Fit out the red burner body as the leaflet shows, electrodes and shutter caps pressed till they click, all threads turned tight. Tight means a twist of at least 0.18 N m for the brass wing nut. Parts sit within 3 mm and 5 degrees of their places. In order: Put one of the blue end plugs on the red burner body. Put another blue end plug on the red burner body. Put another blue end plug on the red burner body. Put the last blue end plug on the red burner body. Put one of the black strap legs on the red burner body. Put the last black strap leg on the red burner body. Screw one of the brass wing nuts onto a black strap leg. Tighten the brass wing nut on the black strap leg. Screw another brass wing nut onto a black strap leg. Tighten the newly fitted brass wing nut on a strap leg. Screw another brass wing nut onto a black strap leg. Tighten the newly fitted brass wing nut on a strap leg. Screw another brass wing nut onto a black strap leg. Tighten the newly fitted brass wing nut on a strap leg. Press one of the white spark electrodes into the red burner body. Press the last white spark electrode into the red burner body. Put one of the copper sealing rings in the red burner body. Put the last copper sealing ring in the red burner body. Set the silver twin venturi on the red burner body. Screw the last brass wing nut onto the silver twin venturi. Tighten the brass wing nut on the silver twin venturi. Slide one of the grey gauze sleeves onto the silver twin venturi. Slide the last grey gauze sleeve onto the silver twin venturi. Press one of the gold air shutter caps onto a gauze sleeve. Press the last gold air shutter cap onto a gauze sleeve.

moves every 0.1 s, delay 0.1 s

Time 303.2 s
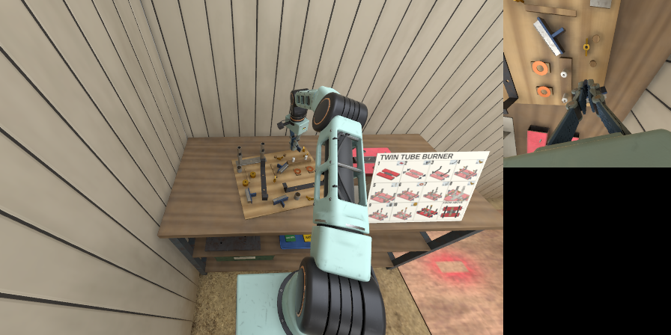C549 R555658424509599507445499584005e550558337 E498548

R543493479499513501500
R548499477500515500500
R549499477500515500500
R549500477500515500500
R547502477499514500500
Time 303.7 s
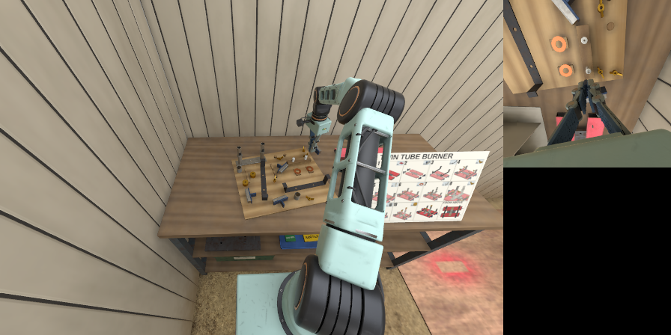C549 R578653413509599505468499595005e561549330 E498548

R545508478499514499500
R541515480500513499500
R535525483500511499500
R529530486500509499500
R520525491500506499500
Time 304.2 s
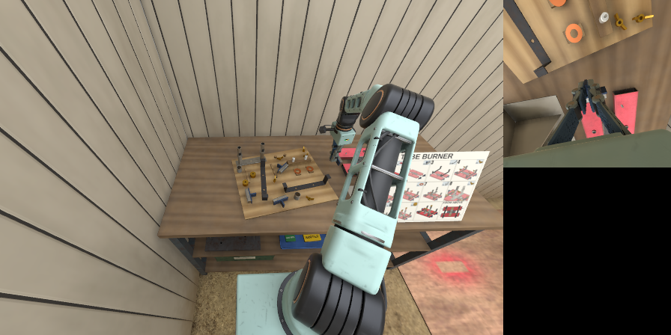C549 R601660402510599501492499600005e571551326 E498548

R512515494500503499500
R505506497
hold
hold
hold
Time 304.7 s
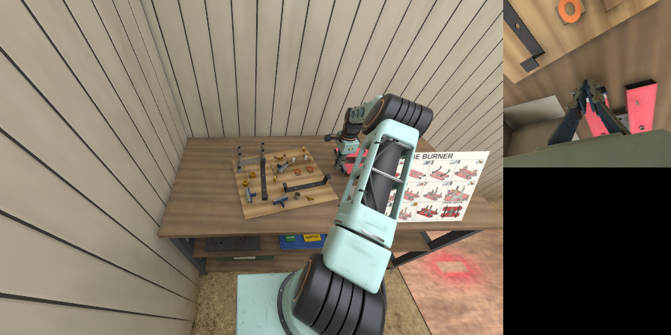C549 R607668399511599501498500600005e574555326 E498548

R501504501
R502510501
R503515501
R504515501
R506510501
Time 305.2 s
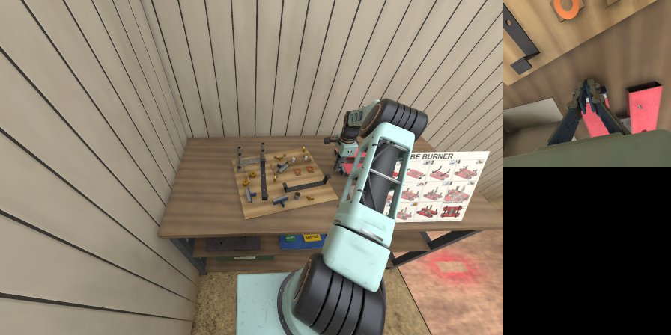C549 R608674399511599500498500600005e575559328 E498548

R508504500
R510501500
R510499500
R509498500
R506498500
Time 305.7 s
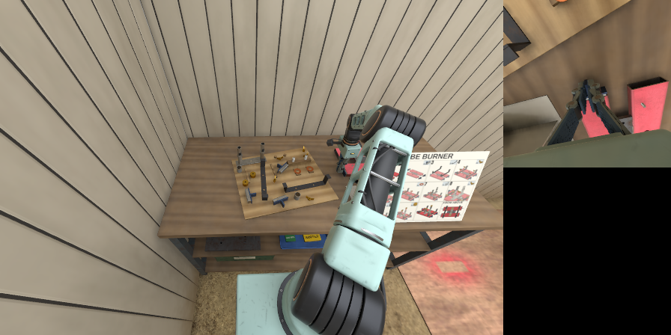C549 R613675399511599501498500600005e577562328 E498548

R503498501
hold
hold
R501499500499500500510
hold
hold
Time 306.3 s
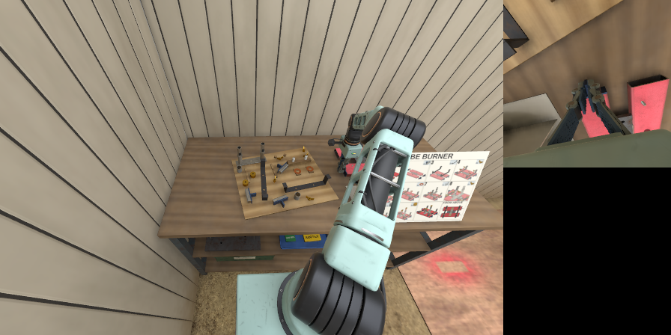C549 R614675400510599500498500600005e578564328 E498548

hold
hold
hold
hold
hold
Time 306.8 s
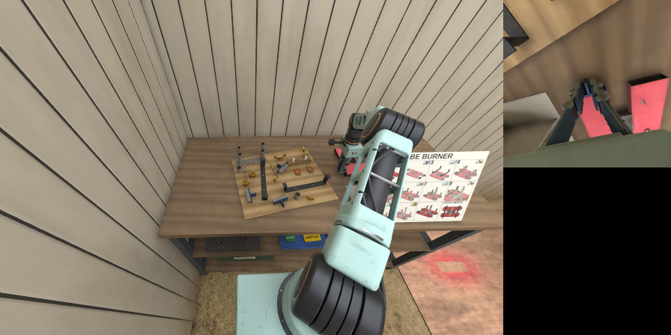C549 R614675400511599500498500600016e578564328 E498548

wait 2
R499496500
R499491500
R499482500
R497477500501501500500
R487476501502504502500
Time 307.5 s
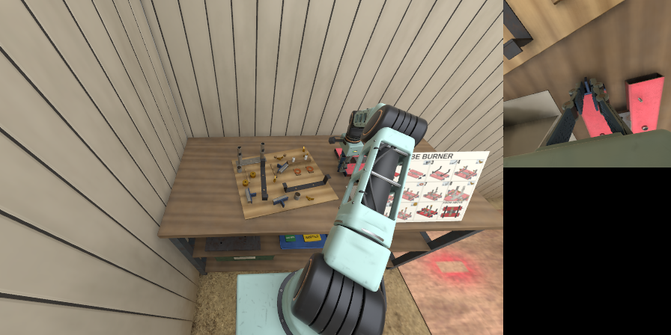C549 R614671400511599500498500600016e577561327 E498548

R475480501503507505506
R461486502505510508500
R452491502507513510500
R447493503507514511500
R447494503506514511500
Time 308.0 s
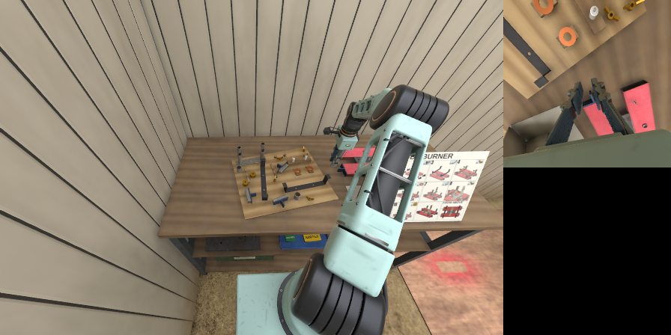C549 R597661401501600508514492599022e574548322 E498548

R446496503506514512500
R446497503505515513500
R446498503505514513500
R447500503504513513500
R446502503504514514500
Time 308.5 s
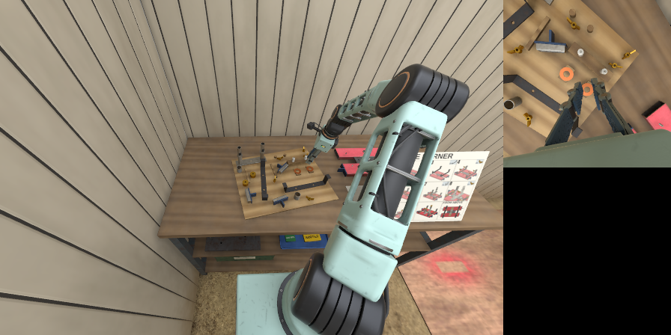C549 R565659402481596522545488589022e570538318 E498548

R447502504504513514500
R451503503503512513500
R456503502502511512500
R470502501501507509500
R482501501501504506500
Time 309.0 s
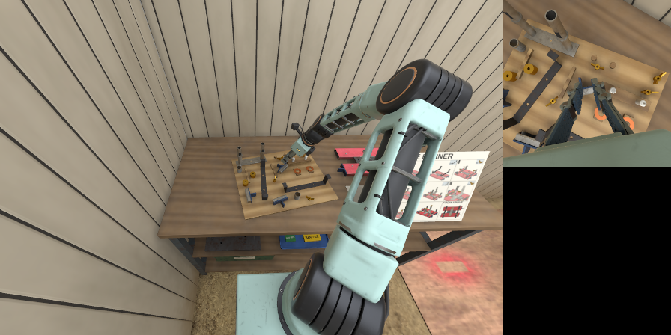C549 R538660404466588533566497575022e570538318 E498548

R492500501
R497500500500500501500
hold
hold
R500508500
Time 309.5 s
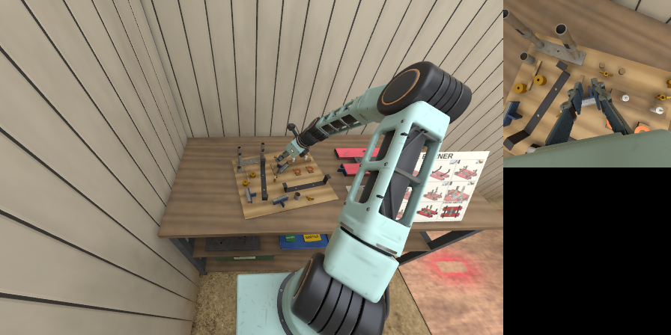C549 R535660404464587534568499573022e571538318 E498548

R500516501500499501500
R500519501
R501518501
R500516500
R500513500
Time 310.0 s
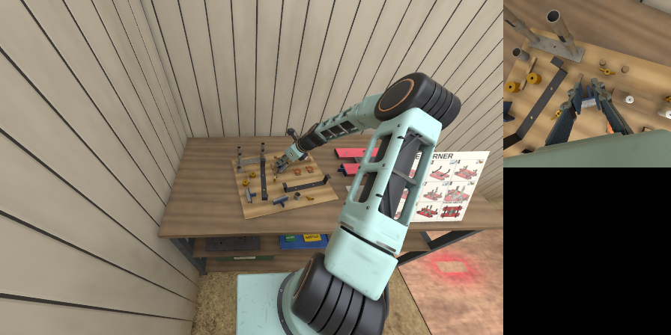C549 R535669404463586534567500574022e574545321 E498548

R500509500
R500506499
hold
R500500500
R500499500500500500478
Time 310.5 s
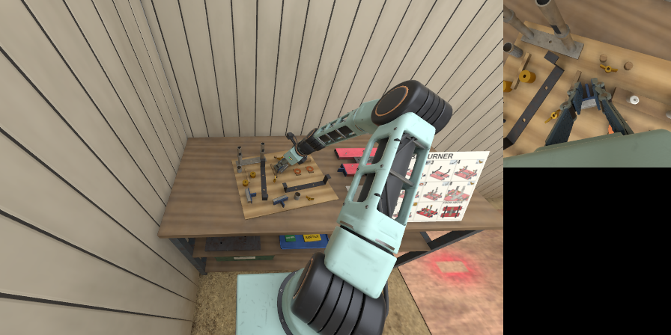C549 R535673404463586534567500574022e574547322 E498548

hold
R500500500
hold
hold
hold
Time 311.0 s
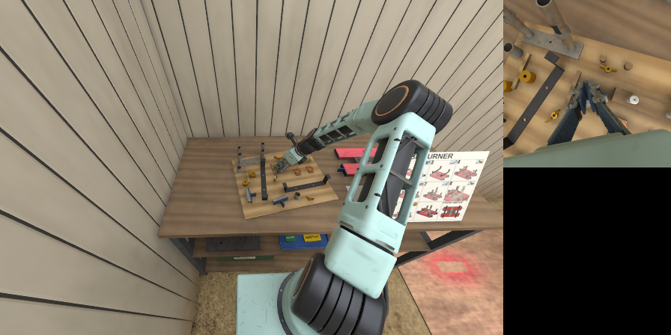C549 R535672404463586534567500574006e574547322 E498548

hold
hold
R500493500
R502485501499502500500
R509475503495508499500
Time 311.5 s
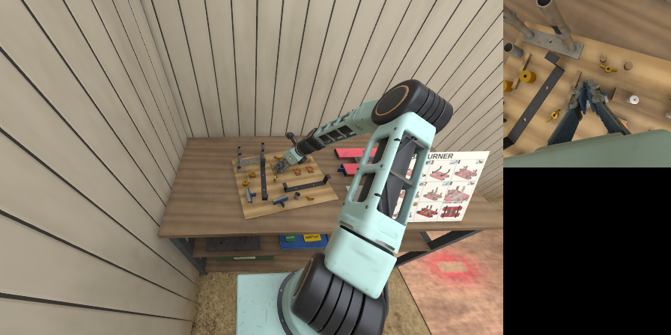C549 R535671404463586534567500574005e574546322 E498548

R517469505491516499500
R528468509487527498500
R536472511485535497500
R539480513486539496500
R541488513488540495500
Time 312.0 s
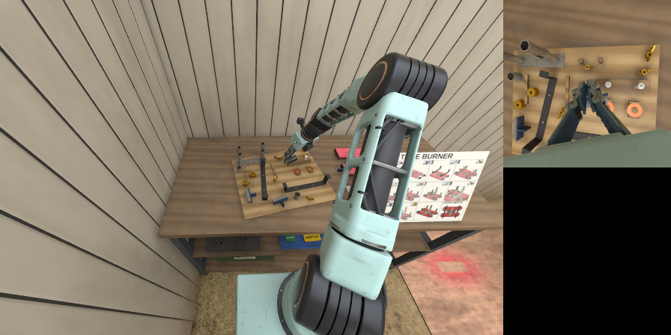C549 R547657408477593529590509543005e558534321 E498548

R540495513490541494500
R541499513492542493500
R540500513495541492500
R540500512497541491500
R540500512500541490500
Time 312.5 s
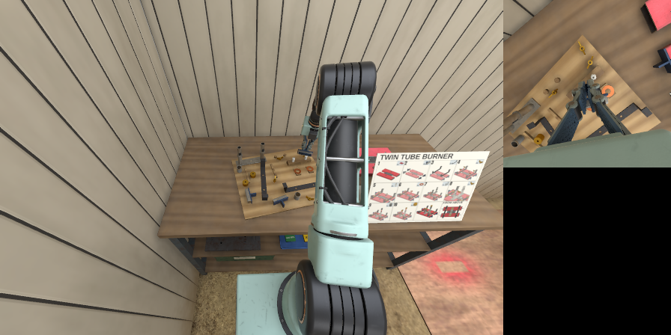C549 R569654414505598518594501466005e541540330 E498548

R540501512502541489500
R540503512505540488500
R540506512507540487500
R538510512509538487500
R536513511510534488500
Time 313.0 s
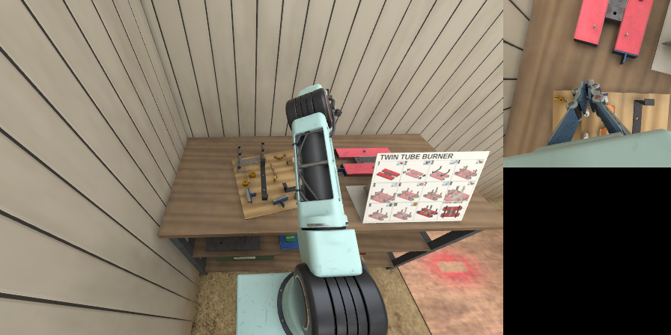C549 R591655421535594507543491410005e533561340 E498548

R527512508508525491500
R516507505506515494500
R507502502504507496500
R502500501
R500500500
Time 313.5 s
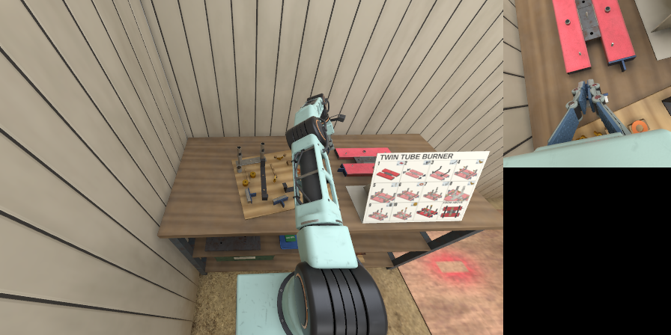C549 R603660425550587501502500400005e538580344 E498548

hold
hold
hold
hold
B500497500
B500494500
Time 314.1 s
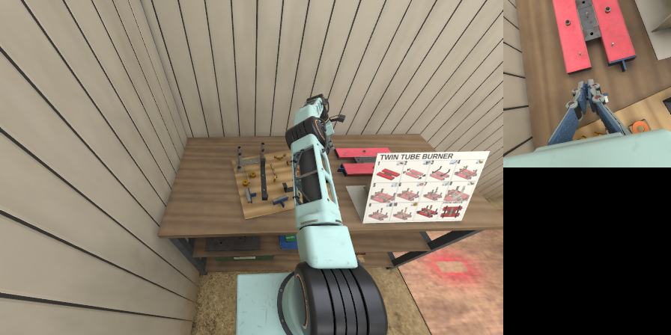C549 R603660425550586501502500400005e538580344 E498548

B500490500
B501487500
B501484500
B501481500
B500478500
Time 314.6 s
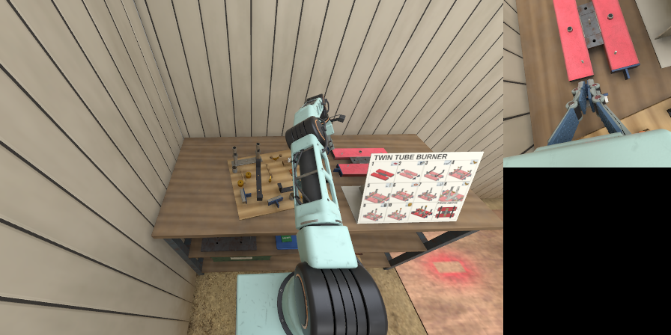C549 R603660425550586501502500400005e537580343 E498548

B501476500
B501474500
B501471500
B501469500
B501467500
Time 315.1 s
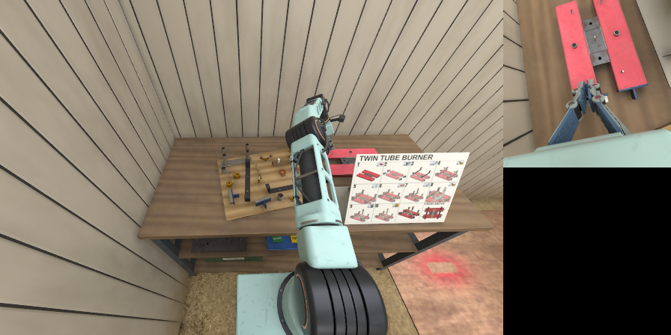C549 R603660425550586501502500400005e536580344 E498548

B501466500
B502465500
B502463500
B501462500
B501461500
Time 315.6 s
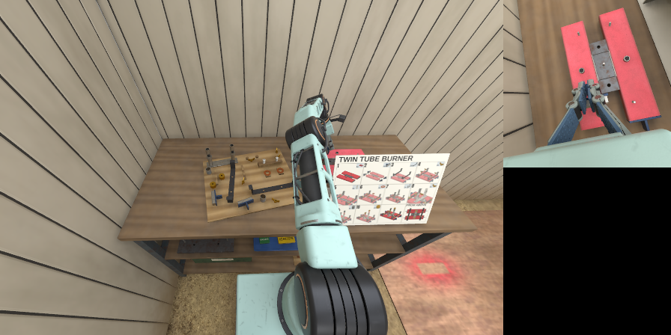C549 R603660425550586501502500400005e538580344 E498548

B502461501
B502462501
B501462500
B501462500
B501463500
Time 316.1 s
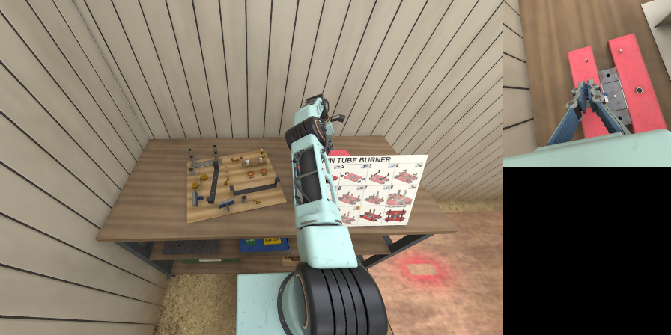C549 R603660425550586501502500400005e537580344 E498548

B502464500
B502465500
B501467500
B501469500
B501471500
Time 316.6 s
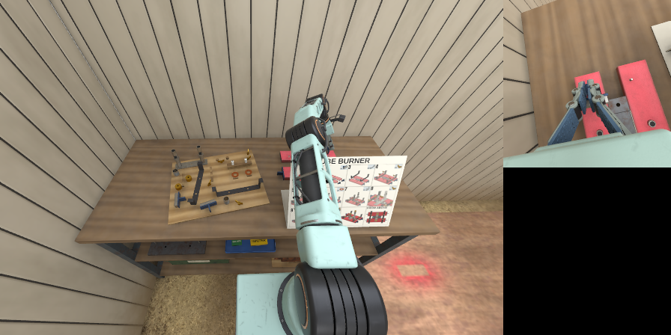C549 R603660425550586501502500400005e537580344 E498548

B501473500
B501475500
B501478500
B501481500
B500485500
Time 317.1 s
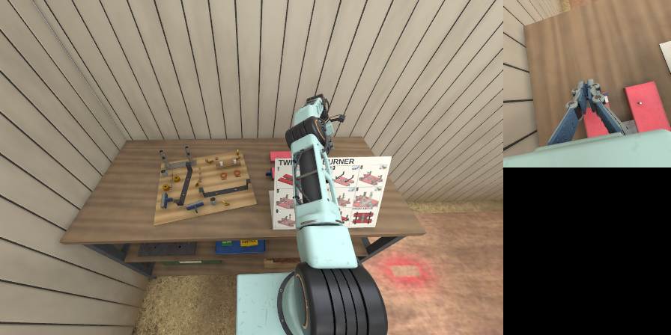C549 R603660425550587501502500400005e537580344 E498548

B500488500
B500490500
B501493500
hold
hold
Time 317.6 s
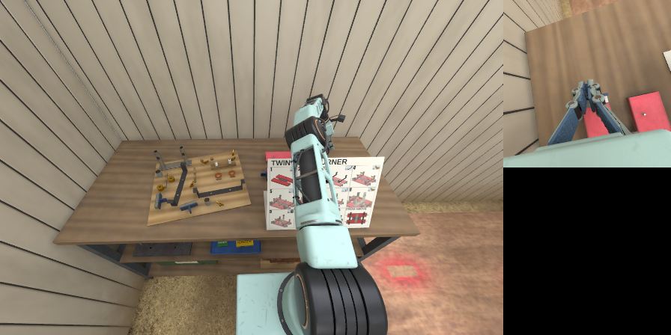C549 R603660425550587501502500400005e537580344 E498548

hold
hold
R500501500
R502507499
R504513498
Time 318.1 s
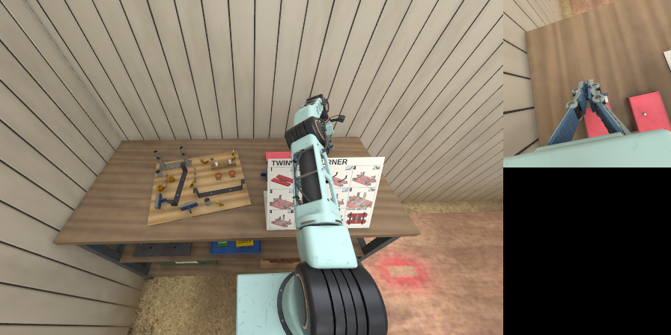C549 R603660425550586501502500400005e538580344 E498548

R505517498500501500500
R504515498
R502509499
R500502500
hold
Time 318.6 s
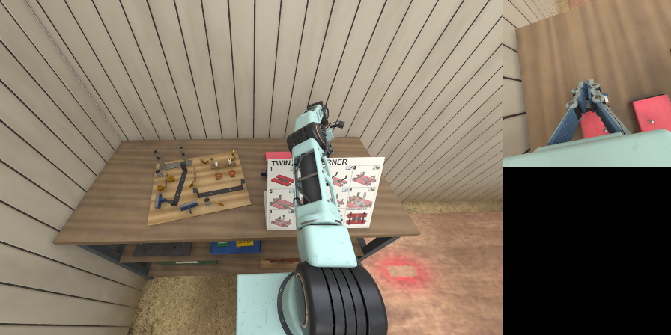C549 R605667424550586501501500400005e539584344 E498548

hold
R499504500
R498509500
R497515500500500499500
R496517500
R494511500
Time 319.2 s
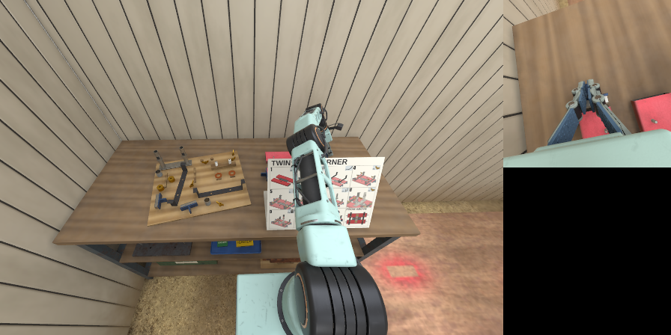C549 R604672424551586501501500400005e539588344 E498548

R492504500
R490501500
R489500500
R490499500
R493499500
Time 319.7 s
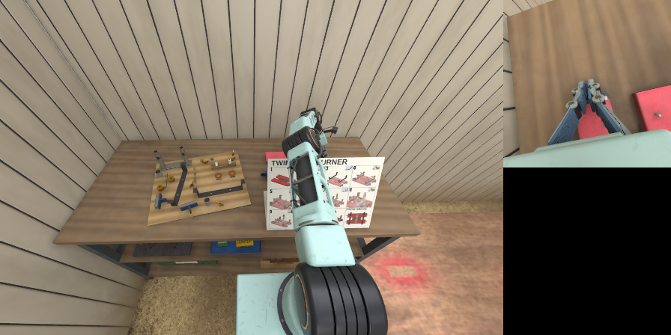C549 R600675424551586501501500400005e536588344 E498548

hold
hold
R498500500500500500510
R499500500
hold
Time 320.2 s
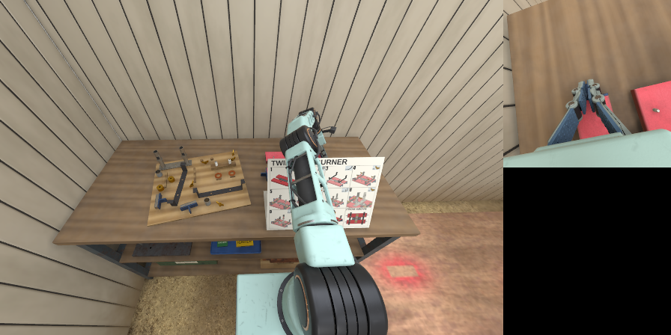C549 R598675424552586501502500400006e534588344 E498548

hold
hold
hold
hold
R500495500
R500489500
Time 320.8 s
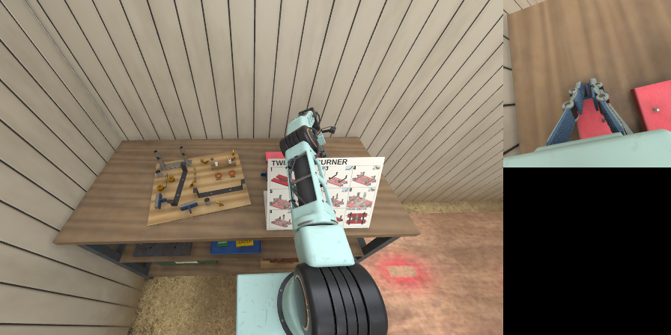C549 R598675424551586501502500400016e534588344 E498548

R498481499500499500500
R496476498498497501500
R486476495494489501500
R475481491489481502506
R462487487484473503500
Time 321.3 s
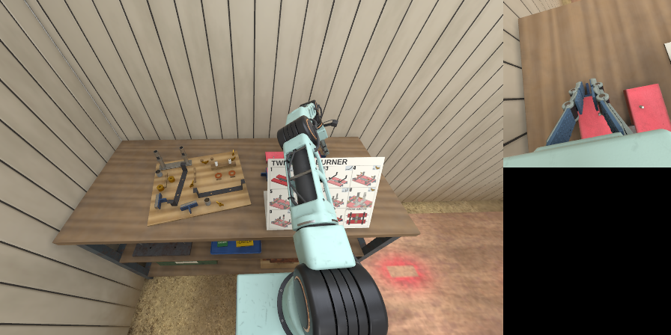C549 R595665423550586502510496401016e530577343 E498548

R456492485481466504500
R452494483480463504500
R451494483480462504500
R451494483481462504500
R451494483481461505500
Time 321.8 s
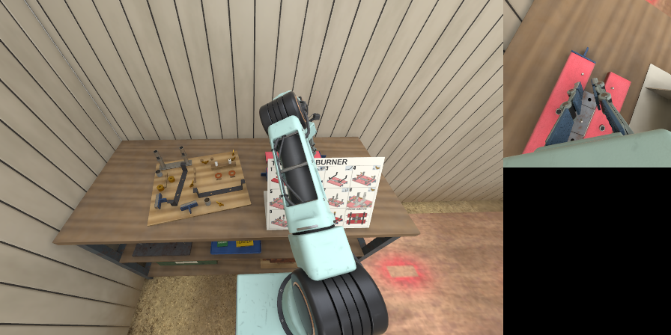C549 R569659414543590502572468438022e516555336 E498548

R453494483482462505500
R453494483483462504500
R452494483484462504500
R452494484484461505500
R453494483485461505500
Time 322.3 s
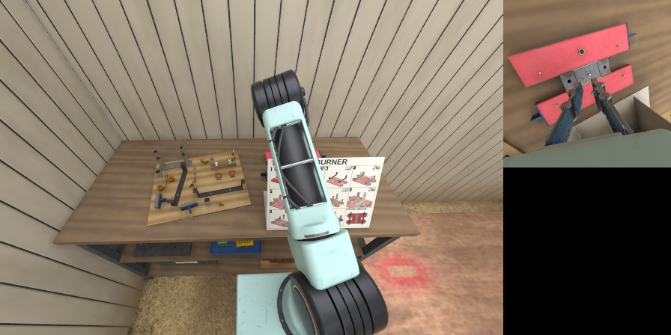C549 R545656405535594502593465506022e512544330 E498548

R452495482486460504500
R452496481487460504500
R452497480487460505500
R454499478487460505500e496490491
R454500476489460504500e495491491
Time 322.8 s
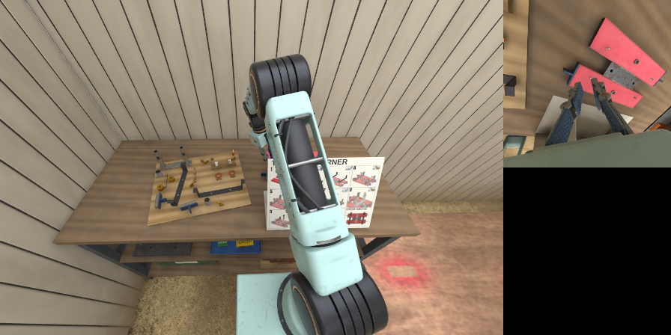C549 R516653394526597501555485582022e510534322 E498548

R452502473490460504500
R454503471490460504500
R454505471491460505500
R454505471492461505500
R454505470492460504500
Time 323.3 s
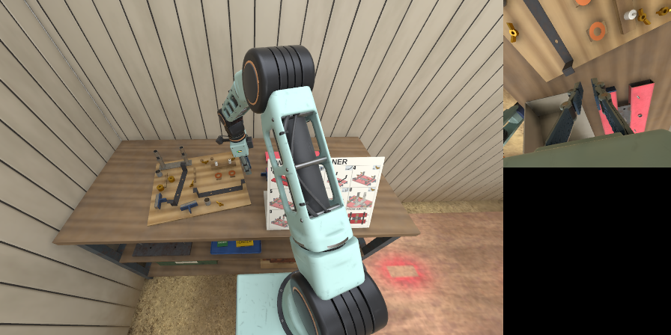C549 R490655378518598500482503598022e509530318 E498548

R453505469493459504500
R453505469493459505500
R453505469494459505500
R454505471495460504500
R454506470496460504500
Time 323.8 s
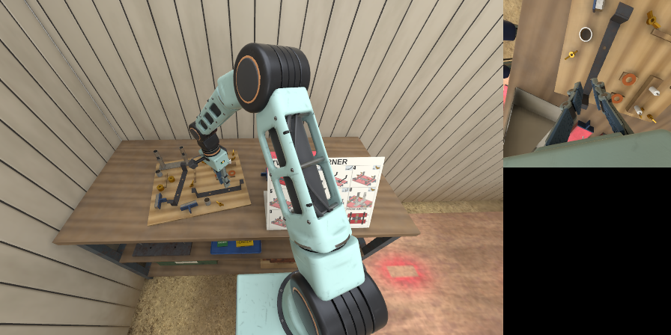C549 R466657363511599500422509561022e506530317 E498548

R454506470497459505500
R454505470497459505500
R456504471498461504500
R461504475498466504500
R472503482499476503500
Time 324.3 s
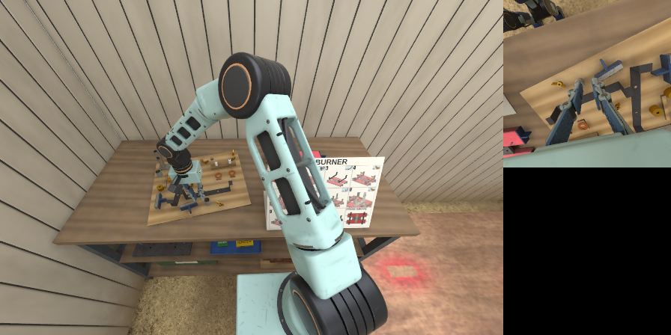C549 R441660346504600500401504489022e500534318 E498548

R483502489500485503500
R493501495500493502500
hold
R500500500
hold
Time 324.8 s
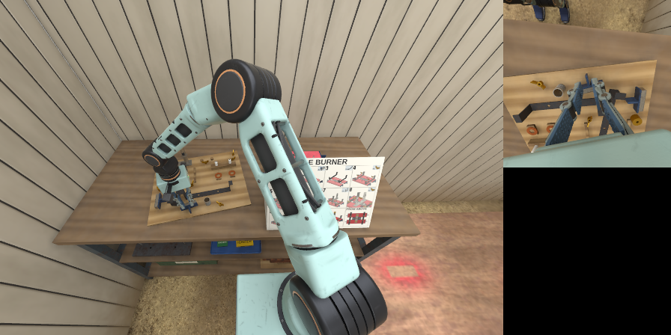C549 R433661341501600500407501463022e498536319 E498548

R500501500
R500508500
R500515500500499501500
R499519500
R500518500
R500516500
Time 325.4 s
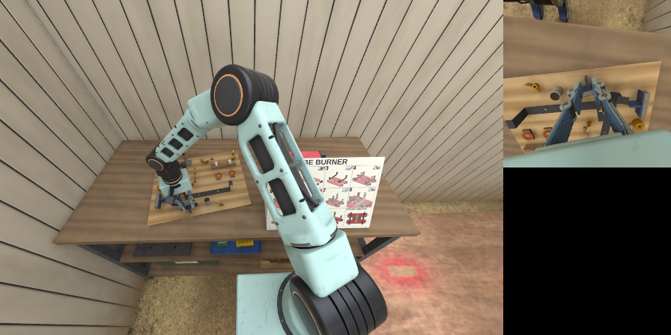C549 R433668341500600500407500462022e496540321 E498548

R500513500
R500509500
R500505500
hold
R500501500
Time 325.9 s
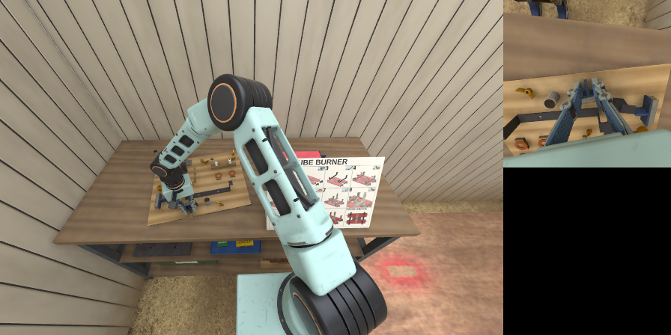C549 R433673340500600500407500462022e494543322 E498548

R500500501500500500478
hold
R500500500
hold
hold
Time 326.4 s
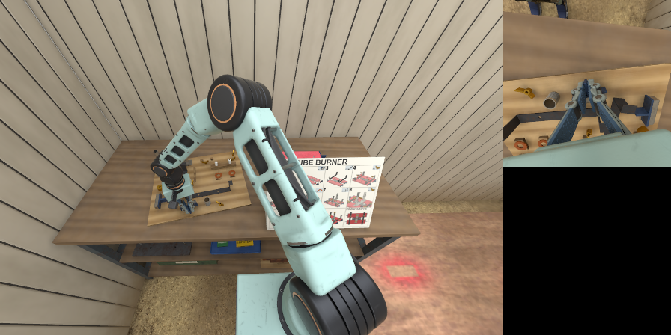C549 R433673341500600500407500462006e494543322 E498548

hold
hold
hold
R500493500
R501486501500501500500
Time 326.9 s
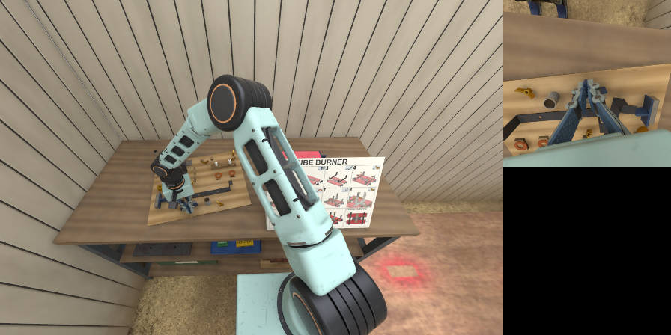C549 R433673341500600500407500462005e494543322 E498548

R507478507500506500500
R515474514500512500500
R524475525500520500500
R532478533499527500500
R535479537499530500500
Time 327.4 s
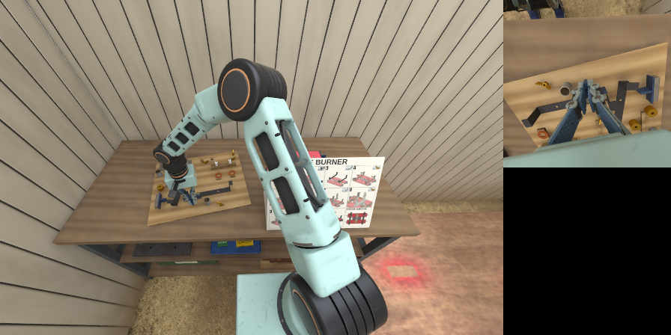C549 R439662347500600500402500480005e501535320 E498548

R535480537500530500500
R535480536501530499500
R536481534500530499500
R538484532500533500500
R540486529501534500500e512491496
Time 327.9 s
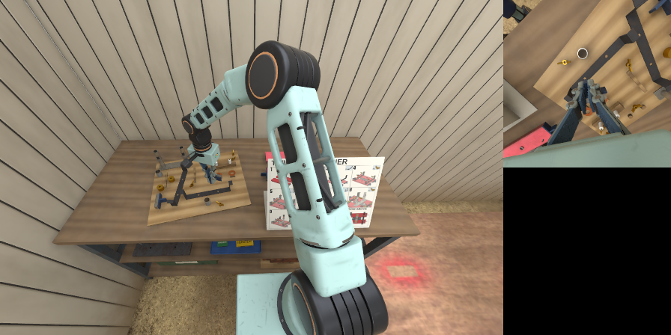C549 R458651367500600499407500537005e513530320 E498548

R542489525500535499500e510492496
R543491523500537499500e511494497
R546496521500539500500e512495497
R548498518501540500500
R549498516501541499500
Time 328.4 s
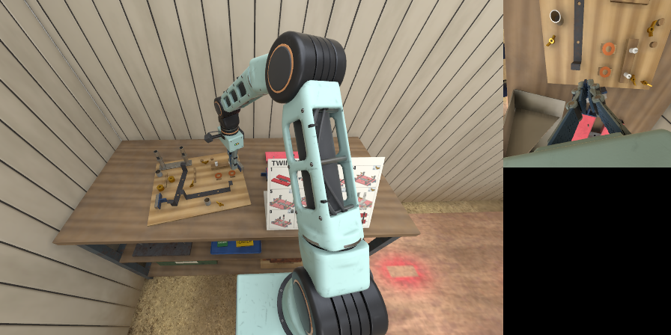C549 R482646381499600500453500588005e520527318 E498548

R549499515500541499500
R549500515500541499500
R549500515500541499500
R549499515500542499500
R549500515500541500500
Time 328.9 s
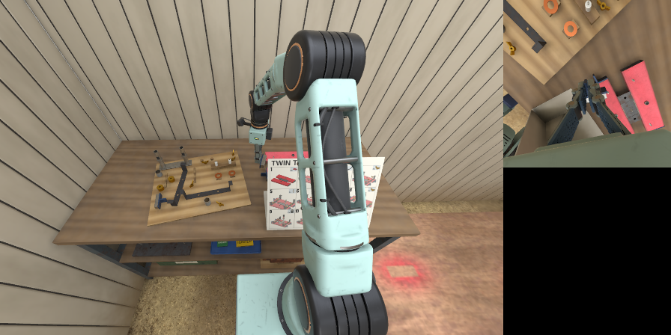C549 R509646389500600500530500595005e526526318 E498548

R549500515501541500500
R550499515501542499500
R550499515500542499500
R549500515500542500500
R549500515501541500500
